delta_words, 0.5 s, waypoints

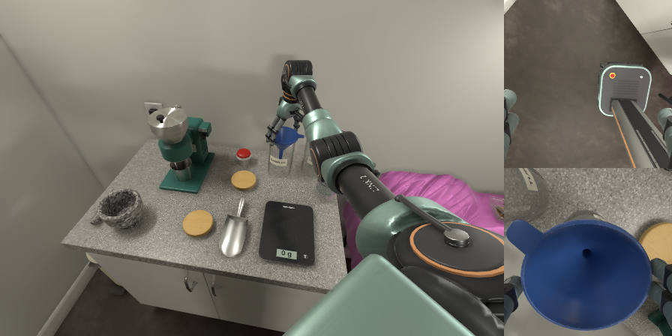R 117 485 699, -8 99 7, -79 -2 -61, 115, tips 0 -69 146, 12 63 147, -12 63 147. L -417 352 -60, 0 100 0, 81 0 58, 126, tips 0 75 145, 12 -74 147, -12 -74 147. Camera 1543, 0 68 73, 100 0 0

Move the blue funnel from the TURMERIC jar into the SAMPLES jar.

R right 2 up 63 near 2 tipaway 1 tipleft 1 open 11t500494500i500511500m500511500 L right 0 tipaway 0
